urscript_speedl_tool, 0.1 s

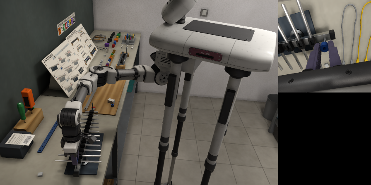R -232 772 686, 0 100 -1, 1 -1 -100, 17. Base. Camera 917, 2 53 85, 100 -4 0

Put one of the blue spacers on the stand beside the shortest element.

speedl(in_tool([0.000, -0.001, 0.060, 0.00, 0.00, 0.00]), a=5)
rq_move(255)
set_base([0.000, 0.000, 0.00])
